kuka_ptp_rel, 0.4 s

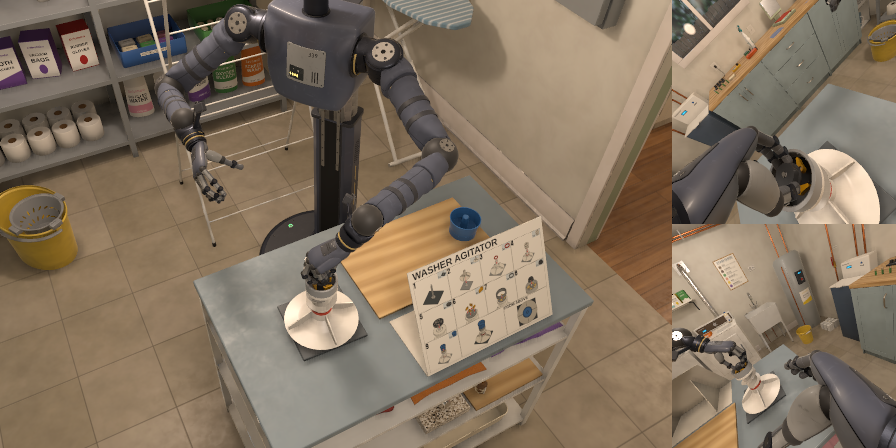R joints 32 43 -39 116 -114 42 -119, 502 -34 290, -11 88 -47, 99 13 0, 96, tips 15 -12 123, 21 106 124, 4 106 125, -13 107 122, -28 104 102. L joints 64 51 -61 73 94 -63 -38, 628 303 208, 0 0 -100, -63 78 0, 25, tips 18 -27 124, 23 -66 125, 4 -68 125, -10 -43 56, -22 -42 51. Torso joints 784. Base. Camera 1506 731 1455, -62 -28 -73, -43 90 2

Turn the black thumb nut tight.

R: PTP_REL {A1 -0.02, A2 0.01, A3 0.02, A4 0.07, A5 -0.06, A6 0.02, A7 0.07}
L: PTP_REL {A1 2.15, A2 -5.04, A3 1.35, A4 -10.41, A5 5.49, A6 -10.43, A7 -19.51}
L: GRIP(9.6)
L: SET_thumb({thumb_x -2.2, thumb_y 0.0, thumb_z 0.0})
L: SET_index({index_x 0.9, index_y -0.7, index_z 0.8})
